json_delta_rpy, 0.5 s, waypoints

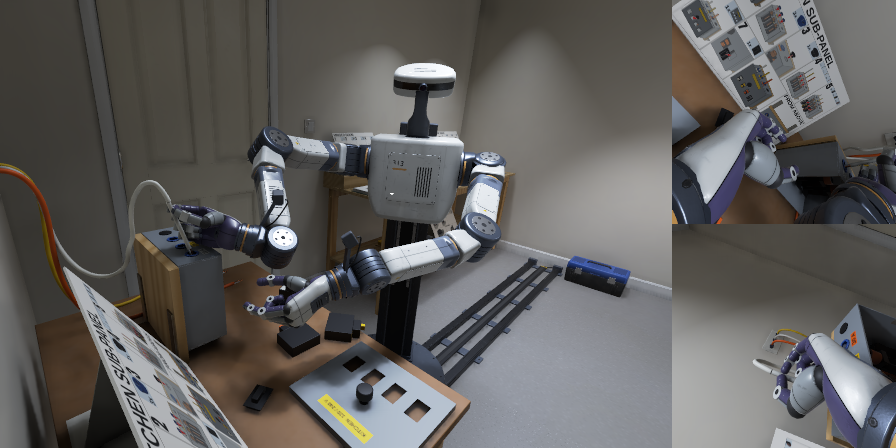R 715 -423 306, 81 -46 37, -50 -87 0, 0, tips 19 36 107, 19 53 109, 7 45 62, -10 43 55, -22 42 50. L 709 -251 160, -4 -100 -4, -92 2 39, 26, tips 15 -19 125, 15 -75 125, 6 -43 74, -10 -40 66, -22 -39 59. Base. Camera 1222 20 497, -92 -22 -32, -25 97 4

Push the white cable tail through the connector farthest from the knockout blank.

{"right": {"position": {"x": -14.4, "y": 20.4, "z": -13.8}, "rotation": {"roll": 10.0, "pitch": 17.0, "yaw": 1.5}, "thumb": {"thumb_x": 1.1, "thumb_y": 23.9, "thumb_z": -20.0}, "index": {"index_x": 5.2, "index_y": -20.4, "index_z": -16.5}, "middle": {"middle_x": 0.0, "middle_y": 0.3, "middle_z": -0.2}, "ring": {"ring_x": -0.1, "ring_y": 0.0, "ring_z": -0.3}, "little": {"little_x": 0.5, "little_y": -0.3, "little_z": 0.2}}, "left": {"position": {"x": -0.4, "y": 0.1, "z": 0.4}, "thumb": {"thumb_x": 0.2, "thumb_y": 0.2, "thumb_z": 0.0}, "index": {"index_x": -0.1, "index_y": 0.2, "index_z": 0.0}, "middle": {"middle_x": -0.2, "middle_y": -0.3, "middle_z": -0.3}, "ring": {"ring_x": 0.0, "ring_y": -0.1, "ring_z": 0.1}, "little": {"little_x": 0.2, "little_y": 0.1, "little_z": 0.0}}}
